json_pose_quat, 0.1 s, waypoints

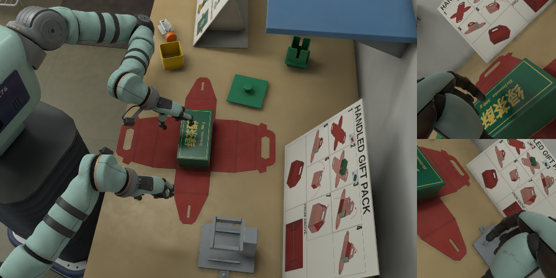R 509 26 144, -1 0 -100, 85 53 -1, 44, tips 13 -1 103, 13 74 102, 5 37 63. L 440 257 93, 16 3 -99, -89 -44 -16, 45, tips 13 1 104, 12 -75 100, 5 -37 62. Base. Camera 820 -265 1090, -24 45 -86, 89 45 -2
{"right": {"position": [0.509, 0.026, 0.144], "rotation": [0.003, -0.486, -0.874, 0.002], "gripper": 0.044, "thumb": [0.013, -0.001, 0.103], "index": [0.013, 0.074, 0.102], "middle": [0.005, 0.037, 0.063]}, "left": {"position": [0.440, 0.257, 0.093], "rotation": [0.057, -0.846, 0.528, -0.058], "gripper": 0.045, "thumb": [0.013, 0.001, 0.104], "index": [0.012, -0.075, 0.100], "middle": [0.005, -0.037, 0.062]}, "base": [0.000, 0.000, 0.000]}

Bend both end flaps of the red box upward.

{"right": {"position": [0.514, 0.027, 0.132], "rotation": [0.001, -0.486, -0.874, 0.002], "gripper": 0.037, "thumb": [0.013, 0.007, 0.092], "index": [0.013, 0.072, 0.094], "middle": [0.005, 0.037, 0.062]}, "left": {"position": [0.432, 0.287, 0.094], "rotation": [0.049, -0.840, 0.538, -0.048], "gripper": 0.036, "thumb": [0.013, -0.007, 0.093], "index": [0.013, -0.069, 0.092], "middle": [0.005, -0.037, 0.063]}, "base": [0.000, -0.001, 0.001]}
